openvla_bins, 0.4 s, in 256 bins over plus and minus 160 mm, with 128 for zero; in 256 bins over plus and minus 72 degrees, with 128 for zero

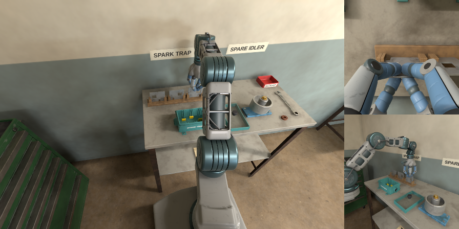R 141 -161 895, 0 66 75, -82 -43 38, 8, tips 0 -13 158, 13 0 158, 0 15 158, -14 0 158. Base. Camera 650, 0 -66 -75

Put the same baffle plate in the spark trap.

127 103 91 128 127 127 0 128 141 118 110 128 111 128 110 111 146 128 111 128 128 128
